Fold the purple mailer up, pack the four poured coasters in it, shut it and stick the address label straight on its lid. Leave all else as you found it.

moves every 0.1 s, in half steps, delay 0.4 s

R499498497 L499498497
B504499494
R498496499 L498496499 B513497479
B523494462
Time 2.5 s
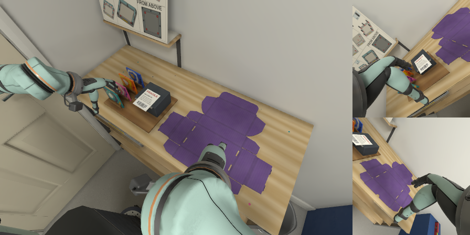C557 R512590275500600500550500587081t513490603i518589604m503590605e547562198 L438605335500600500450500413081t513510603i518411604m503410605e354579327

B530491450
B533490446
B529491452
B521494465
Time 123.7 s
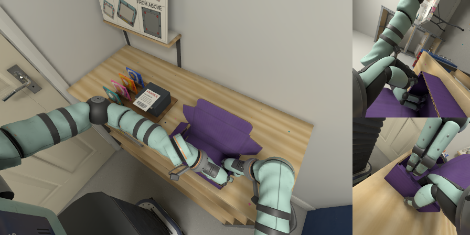C557 R541658292506600502420504559005t512530604i517548604m504548605e536623212 L532643283543590509423532556000t512465604i518458605m504459605e432607327

Rt500494500i500507501m500507500
hold
Rt501495500
R503498499i501503500
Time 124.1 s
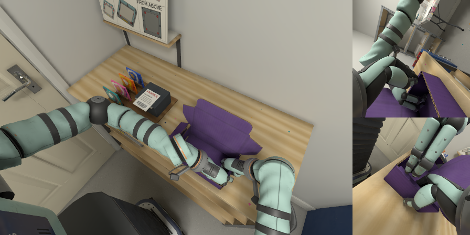C557 R541657292506600503420504559010t512528604i517550604m504551605e536623212 L532643283543590509423532556000t512465604i518458605m504459605e432607327

R503496499t501494500i501507500m500506500
R503494499
R504488500
R502476501
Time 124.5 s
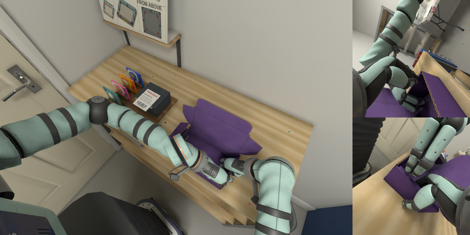C557 R541657292506600503420504560022t512522604i517556605m504557605e536623212 L532643283543590509423532556000t512465604i518458605m504459605e432607327

R501448498503504502500
R505428496505508503500
R518438492503514511500
R531462490496520519500
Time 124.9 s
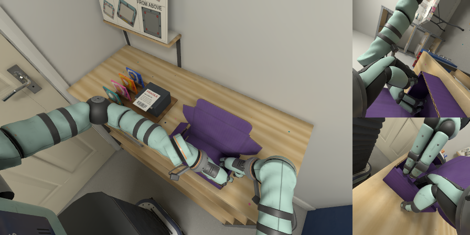C557 R541654292506600503420504560033t513517604i518562605m503562605e537621212 L532643283543590509423532556000t512465604i518458605m504459605e432607327

R541484489492522523500 Lt501495500i500504499
R544498488491524525500
R543502490491524525500 Lt501495499
R544502488491524525500 Lt501496499
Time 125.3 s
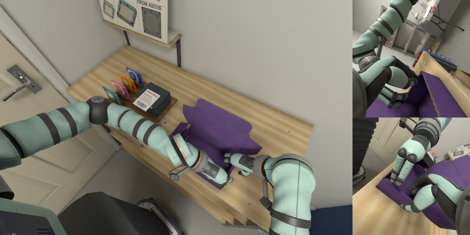C557 R543642291501600504425498566033t513517604i518563605m503563605e541618210 L532643283543590509423532556000t512465604i518458605m504459605e432607327

R542502487491524525500 Lt500498499i500505498
R538504490492524523500
R535506495492524523500 Lt500497499i500509497m500502499
R532508500493522524500 Lt500497499i500506498m500501500
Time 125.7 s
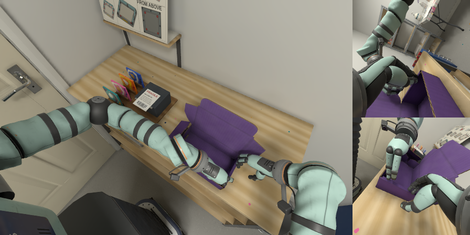C557 R551641288483599498440491579033t513517604i518563605m503563605e544614209 L532644283543590509423532556000t513464604i518455606m504459605e432607327

R527512506496522523500
R521514512498524524500 Li500503499
R516516516502524524500
R514520520503524523500 Lt501497499
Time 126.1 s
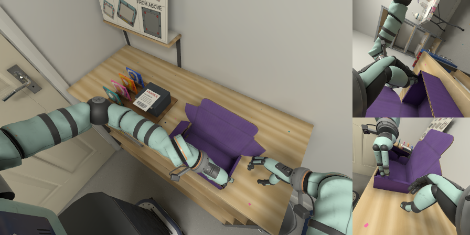C557 R559642286464593497457486589033t513517604i518563605m503563605e546612209 L533644282544590509423532556000t512465604i517457606m504459605e432607327

R513522521503524523500 Li501502499
R510522522505524524500 Lt500497499
R506522526504526525500
R497522530503524523500
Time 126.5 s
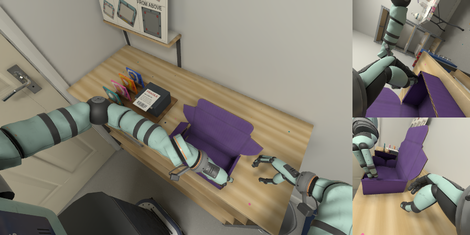C557 R562645289447585505477480595033t513517604i518563605m503563605e545611212 L532644283543590509423532556000t512465605i517458605m504459605e432607327

R473518535503516515500
R451514537502510508500
R448510526
R455504511501502503500
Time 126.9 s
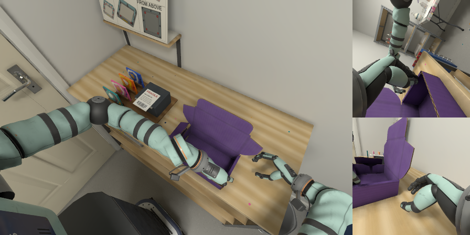C557 R563650295434573519500475597033t513517604i518563605m503563605e542613216 L532643283543590509423531556000t512466605i517459605m504459605e432607327

R470500499
R488500493
R495500493
R497500494
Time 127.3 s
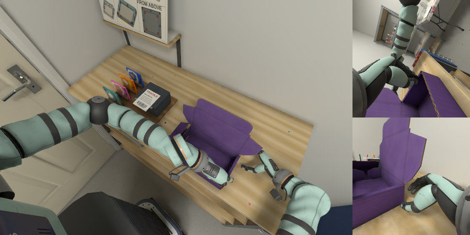C557 R553652302432569524508474596033t513517604i518563605m503563605e537620215 L532643283543590509423532556000t512466605i518459605m504459605e432607327

R499500495i500498500
Ri500497500 Li501500500
Ri500496500
hold
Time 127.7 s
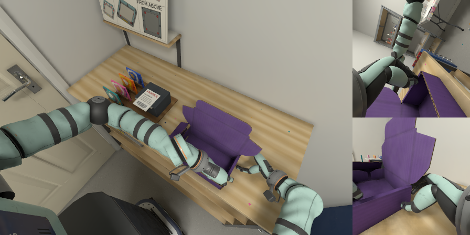C557 R550652300431568524509474596034t513517604i518564605m503563605e536623211 L533643283543590509423531556000t512466605i518459605m504459605e432607327

Ri500495500
hold
Ri500494500
hold
Ri501494500
Ri501493500
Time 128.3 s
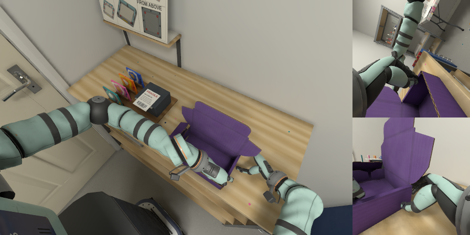C557 R550652300431568524509474596035t513517604i517565605m503563605e536624210 L532643283543590509423531556000t512466605i518459605m504459605e432607327

hold
hold
hold
Ri500493499
hold
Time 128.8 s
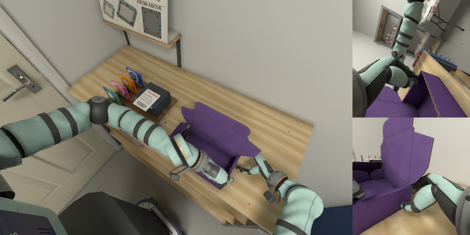C557 R550652300431568525509474596034t513517604i518564606m503563605e536624210 L532643283543590509423531556000t512466605i518459605m504459605e432607327

Ri500493498
R499502497
hold
hold
hold
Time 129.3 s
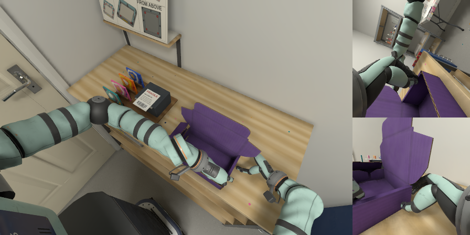C557 R550652300431568525509474596034t513517604i518563606m503563605e536624210 L532643283543590509423532556000t512466605i518458605m504459605e432607327

Li500502499
hold
hold
hold
Ri501493499
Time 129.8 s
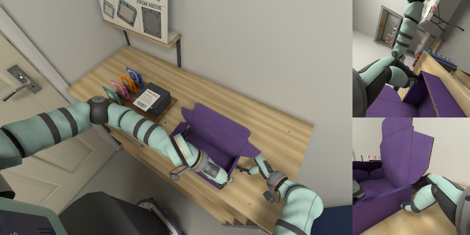C557 R550652300431568525509474596034t513517604i518563605m503563605e536624210 L532643283543590509423532556000t512466604i518458605m504459605e432607327

hold
Ri500492499
Ri500492499
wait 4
Lt500497498i501501499
hold
hold
L501532503m500501499
R503500502 L502526501
R507500504 L502518501
R508500507 L500510500
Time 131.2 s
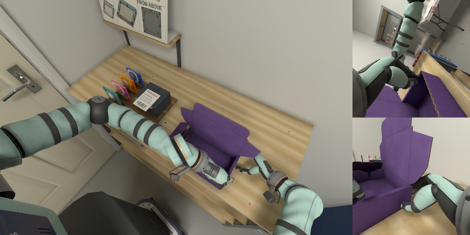C557 R550652300431568525509474596034t513517604i518563605m503563605e536624210 L532643283543590509423532556000t512466604i518459605m504459605e432607327

R506500506i499495499 L500504500
R504498505i499498499 L500498500
R501496505i500504500 L497492501
Ri500507501
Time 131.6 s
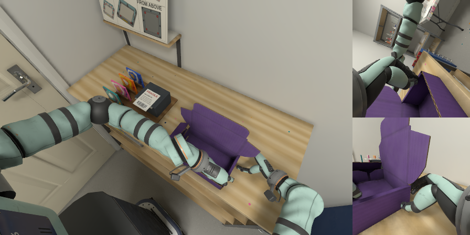C557 R551653301431568524509474596032t513517604i518559605m503563605e536623211 L533643283542590509423531556000t512466604i518460605m504460605e433607327

Li500499500
L497496498
hold
hold
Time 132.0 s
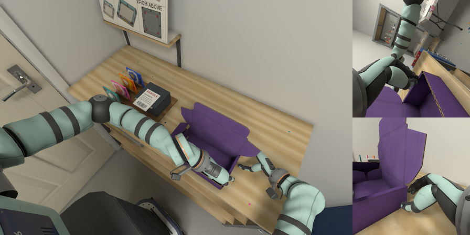C557 R552653303431568524508474596031t513517604i518557604m503563605e536622214 L533643283541590510422529556000t512467604i518460605m504460605e433606327

R498498499
R518496489t500504500i500496500m500495500
R554494473
R568486458499498493500t500504500i500496500
R550480448498492483500t500503500i500496500m500495500
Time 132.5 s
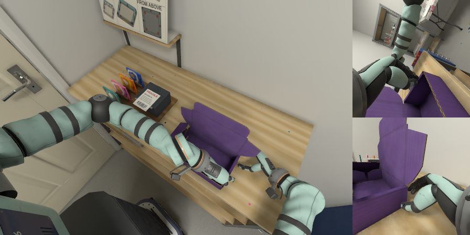C557 R552653302431568524508474596033t513517604i518562605m503563605e536622214 L533642283541590510422529556000t512467604i518460605m504460605e433606327

R523476448498486476500t500503500i500496500m500496500
R496474459496484470500t500503500i500496500m500495500 Lt500497499
R479474468496482468500t500503500i500496500m500495500
R473476471497480468500t500503500i500496500m500495500
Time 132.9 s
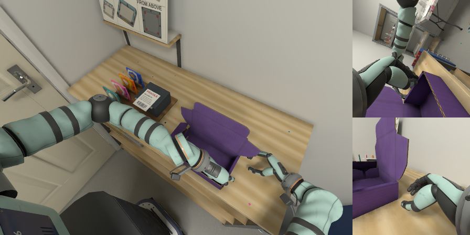C557 R562652297432569524507474596026t513520604i518558605m504558605e540617215 L533642283541590510422529556000t512467604i518460605m504460605e433606327

R472478472497480468500t499503500i500496500m500495500
R473478475496480470500t499503500i500495500m500495500
R473480482496480470500t500503500i500495500m500495500
R471482490495478472500t500504500i500495500m500495500
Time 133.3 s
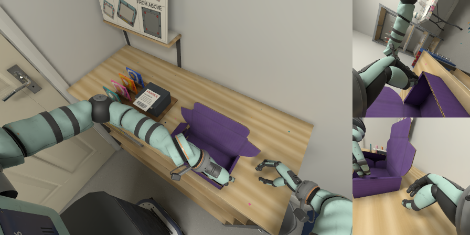C557 R564647287447583515490477597018t513523604i518554605m504553605e543617205 L533642283541590510422529556000t512467604i518460605m504460605e433606327

R468482500494474474500t500504500i500495500m500495500
R467484509496472475500t500504500i500495500
R466488515495472476500t500504500i500496500
R464490519495472476500t500504500i500497500
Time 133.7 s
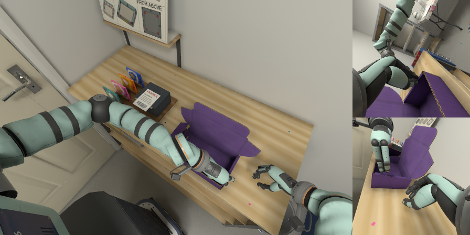C557 R558643282470595505468485594008t513527604i518548605m504546605e545616197 L533642283541590510422529556000t512467604i518460605m504460605e433606327

R463488520495472476500t500504500
R465488521494472478500t500504500
R465490521494472478500
R465492521495472476500t501508497i499493497m500497498
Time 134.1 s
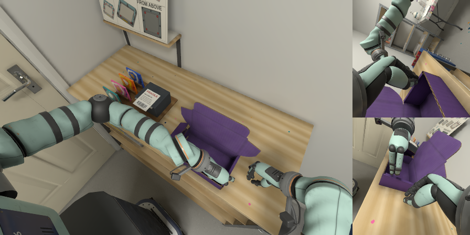C557 R553641283486599497450495586000t513531604i518544606m504542605e546614200 L533642283541590510422529556000t512467604i518460605m504460605e433606327

R468500523494474478500t502519491i498486493m500493496e489496544
R473518526495480485500t501513495i499490496m500495498
R481522521498488492500t501503499i499497499m500499500
R491508508500496496500t501500500i498499500m501501501
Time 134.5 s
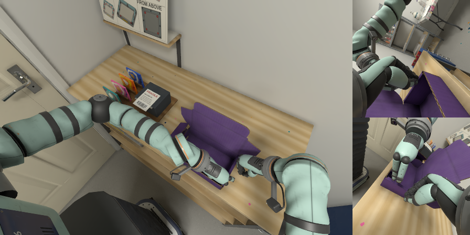C557 R546639288506600492433509573000t513534605i518543606m504542605e547611207 L533642283541590510422529556000t512467604i518460605m504460605e433606327

R496498500
hold
hold
hold
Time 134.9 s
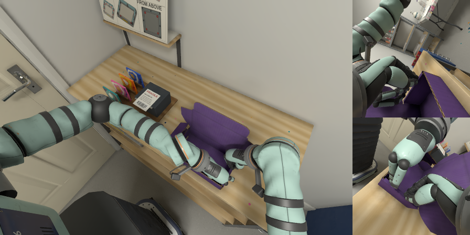C557 R541642293519598491424521562000t512536604i518542605m503540604e544611215 L533642283541590510422529556000t512467604i518460605m504460605e433606327

hold
R496496500i500498499
hold
R496496500
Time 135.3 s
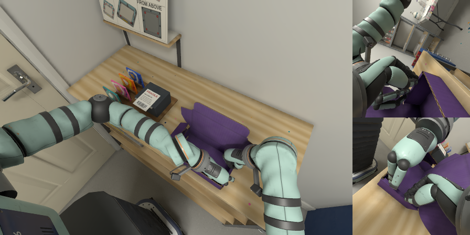C557 R541642293519598491424521562000t512534604i518542605m504541605e544611215 L533642283541590510422529556000t512467604i518460605m504460605e433606327

hold
Rt500503499
Lt500496499
R497500498496498495500 L496502500
R496506500493496492500t501503499 L494506499
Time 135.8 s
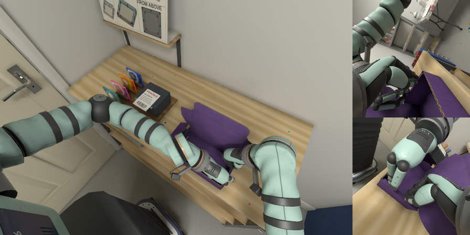C557 R540642293519598491424521562000t512534604i518540605m504541605e544611215 L533642283541590510422529556000t512467604i518460605m504460605e433606327

R496508502 L494508499
R497508501499498497500i500501500 L496512500
R498510499t500503498 L498518499i500501499
R499512497i501501500 L498524499
R502514497t501507497i500498499m500501500 L500526500
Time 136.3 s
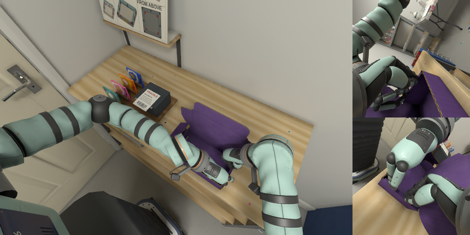C557 R540643293523597489424525560000t512533604i518540605m504541605e543611216 L533643283542590510422529556000t512466604i518459605m504459605e433606327

R502514497t503520491i499490495m500497498 L500528500
Rt505530485i498483490m500494497
R504512498t504526488i499487492m500495498 L502530501
Rt504521492i500491495m500497500
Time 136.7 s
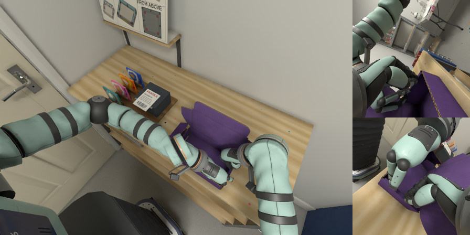C557 R540644294524596489424526559000t512532604i518539604m504538603e543611217 L532643283543590510423531556000t512466604i518459605m504459605e432607327

Rt503516494i500494497m499499500
Rt502511497i500496499m499501501
Rt502509498i500498499m499502501
hold
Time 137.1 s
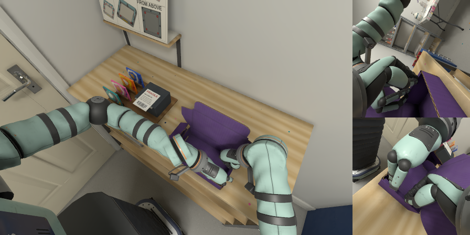C557 R539645293524596489424526559000t511532604i516537603m505537603e543612217 L532644283543590510423531556000t512466604i518459605m504459605e432607327

hold
R505508499 L502522501
R505502499 L500514500
R504494498499502502500 L500506500
R501486498m500501501 L500498500
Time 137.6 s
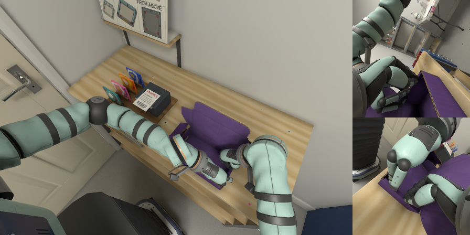C557 R539645293525596489424526559000t511532605i517538604m504537602e543612217 L532644283543590509423531556000t512466604i518459605m504459605e432607327

R501480498i500497499m500501501 L498488499
R498476499t502508498m501500500 L498480499
R495482497t502509497i499495498 L497484498
Rt502509497m500498499 L495492497
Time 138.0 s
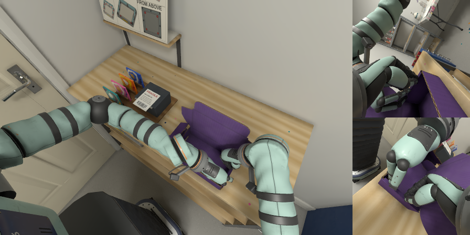C557 R540644293524596488424526560000t511534604i518540604m503539604e543611217 L532643283542590510423530556000t512466604i518459605m504459605e432607327

Rt502510496i499493497
Rt502511496i499492497
Rt503512495m501497498
Rt502504499i499497499m501499500
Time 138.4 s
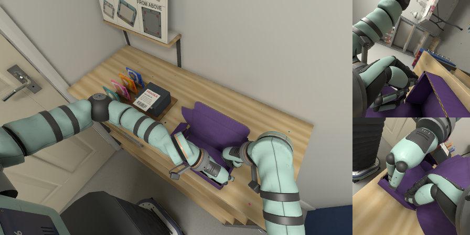C557 R540641293524596488424526560000t512535604i518541605m504540605e545609216 L532641283541590510422529556000t511466604i518460605m504459605e433605328

Rt501502499i500499500m500501500 L484484507t500501500i501496501m500496501
Rt501495500i501507501m499507501 L461458524499500502500t500517503i501480504m499483504
R486490508503498502500t501489500i501514501m499514501 L440450540498498503500t500535502i503462503m499467503
R468480523512498507500t501487500i500515500m500512500 L426462550497494505500t501539499i500461500m500461499
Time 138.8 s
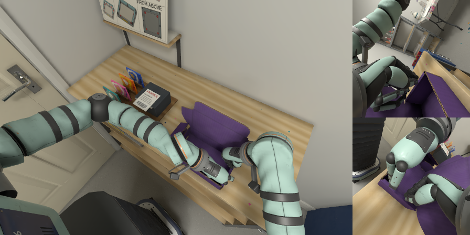C557 R540641293524596488424526560000t511536604i518540605m504540604e544609216 L532641283541590510422529556000t511466604i518460605m504459605e433605328

R457482535521498512500i500513500m500511500 L419474557496492507500i498474498m500471497
R450494543527498518500i500507499 L418476559494492506500t501514497i498483497m501483497
R452518539527498518500t500498500i499503499e458550508 L419478557494492506500
R465546529521498512500i499500499e454556504 L421478558495490504500
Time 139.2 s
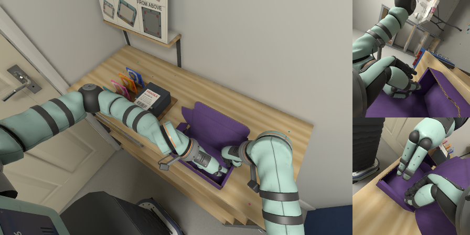C557 R538640295522597491423523560006t512529604i519547607m503549605e544609217 L523633289540591510421529554038t511487607i520436609m503438609e426600334

R479566516514498508500 L421480561495488501500t501500500i499499499
R491578504 L422482564493486501500
R497572498 L424484565494482499500
R499554497 L424492565495478497500
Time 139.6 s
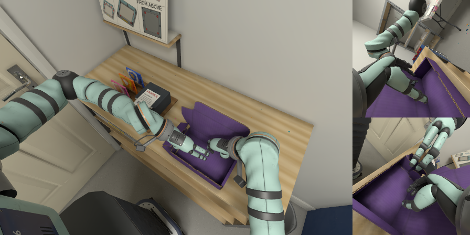C557 R528642304510599509421503561023t512522604i518556605m503557605e538616219 L505628302536593509417527548080t512507604i518415606m504415605e407594342

R499532497 L422502564496474495500t499500500
Ri500501501 L424512560496470495500
Rt502507499i501498500m500498499 L444514546498476496500
Rt503513498i501494499m501496499 L478508522
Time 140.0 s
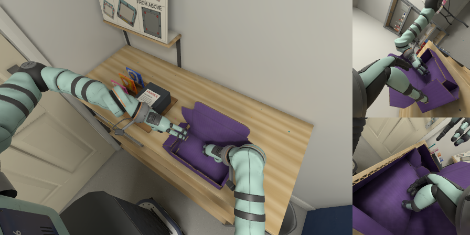C557 R526658306508599513420498560023t512521604i517556605m503557605e531625218 L488625317536593509412530536080t513507604i517415605m504414605e385586344

R504520498t503519495i500492498m501494498 L499502506
Rt503518496
Rt502510498i500494499m500498500
Rt500488504i501505503m500505502
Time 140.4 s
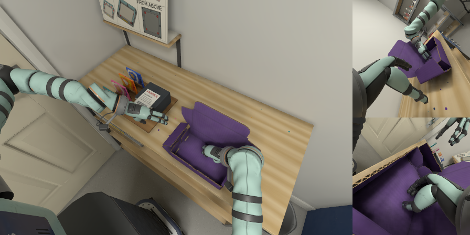C557 R526658306508599514420498560023t511520604i517555604m503556605e530626218 L473627328537592514408535519080t512507604i517415605m504414605e366583340

Ri501507503 L505496496
Ri501509503 L507496495
Rt500487502i501509503 L509498496500498500500
Rt500486502i501509503
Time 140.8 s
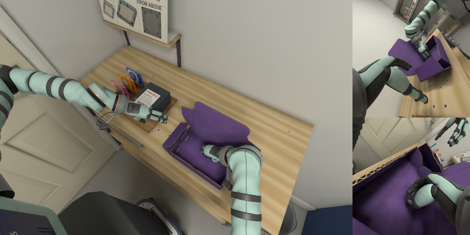C557 R525658307507599514420497560002t513536601i517551603m504551604e530626218 L473628329537592514408534519080t512507604i517415605m504414605e365583339

Rt500485502i502509503
Rt500487502i502510503
Rt500488502
Ri502511503 Le498516496
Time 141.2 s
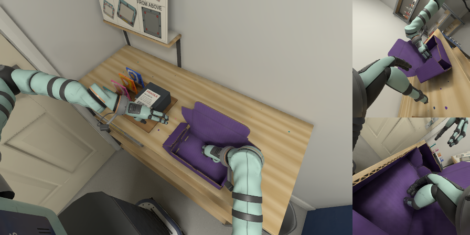C557 R525658306507599515420497560013t513529603i517553604m504556605e530626218 L474627328537592514408534518080t512507604i517415605m504414605e366584340

Rt501489502i502512502 L504496498e495548488
Ri502513502 Le493572480
Le497584473
Ri501513502 Le503590467
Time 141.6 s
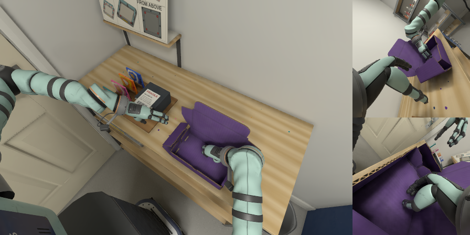C557 R525658306507599514420497560020t512523604i518553605m504557605e530626218 L474627328537592514408535518080t512507604i517415605m504414605e366584340

Le511596460
Rt501493502i501513502 Le521600452
Ri501514502 Le532598444
Le542594439
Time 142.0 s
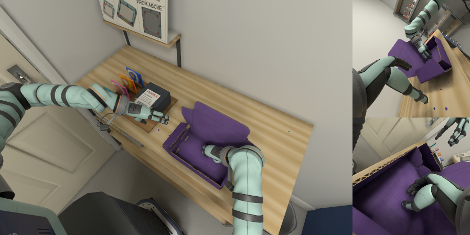C557 R526658306508599514420498560023t512520604i518555605m504557605e530626218 L474627328537592514408534518080t512507604i517415605m504414605e365598336

Rt502493501 Le538570450
Ri501513501
Rt502493500
hold
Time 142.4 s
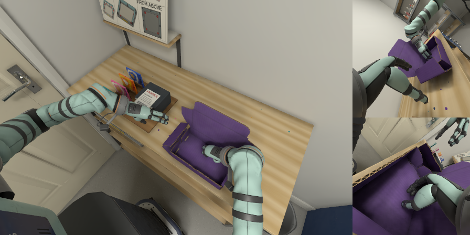C557 R526658306508599514420498560023t512521605i518556606m504557605e530626218 L474627328537592514408535518080t512507604i517415605m504414605e369620325

hold
Rt503494501 L480524507499492497500t500496500i500504500m500503500
L459550511499486493500t500491500i500510500m500508500e448536429
L463562509499486486500t500487500i500513500m500512500
Rt503495501i501511501 L478568506498490483500t500488500i500511500m500512500
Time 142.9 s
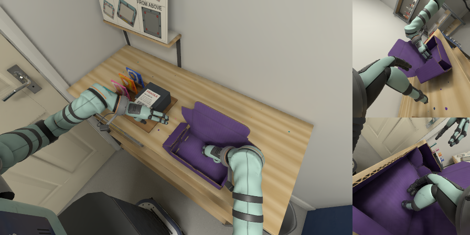C557 R526658306508599514420498560024t512521605i518557605m504557605e530626218 L474627328537592514408534518080t512507604i517415605m504414605e374628319

L496570502498494483500t500495500m500505500
L508566498498498480500t500496500m500505500
L524542491497502473500t500495500i500503500m500501500e506524453
Rt504495501 L539516483496504470500t501488500i500506500m500503500
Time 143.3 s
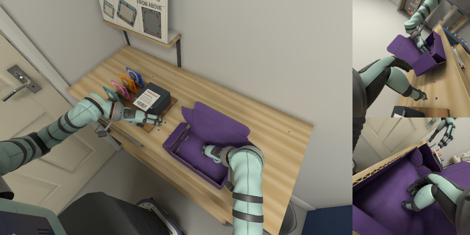C557 R526658306508599514420498560024t512521604i518557605m504557605e530625218 L468636330542589516409540510065t513499605i517424605m504421605e366635306

Ri501510502 L548502481498510471500t500498500i500502500m500501500
L551498483498514471500t500502500i501498500m500502500
Ri501509502 L554498482495518472500e544514500
Rt504496501 L557496482494520474500
